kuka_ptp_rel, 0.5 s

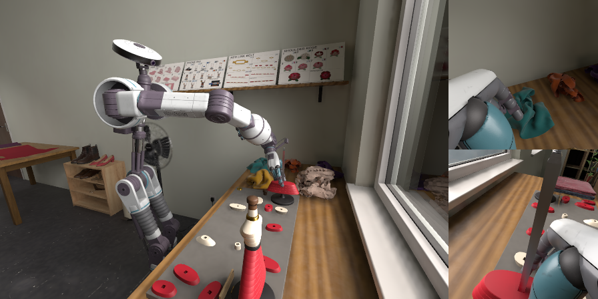R joints 99 6 -122 68 -105 94 0, 788 -59 928, 37 -12 -92, -28 -96 1, 29, tips 23 22 153, 22 86 155, 9 56 79. L joints 90 55 -87 133 46 -115 154, 572 244 1123, 38 -9 -92, -24 -97 0, 43, tips 22 -14 153, 22 -101 155, 9 -54 93. Torso joints 555. Base. Camera 639 -1113 1378, -14 96 -25, 99 14 -4

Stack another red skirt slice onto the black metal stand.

R: PTP_REL {A1 0.25, A2 0.04, A3 0.08, A4 0.11, A5 0.08, A6 0.14, A7 -0.06}
R: GRIP(30.3)
R: SET_thumb({thumb_x -1.3, thumb_y -21.1, thumb_z 3.3})
R: SET_index({index_x -2.9, index_y 18.3, index_z 4.7})
L: PTP_REL {A1 0.07, A2 0.02, A3 0.05, A4 0.00, A5 0.02, A6 -0.01, A7 -0.04}
L: GRIP(42.8)
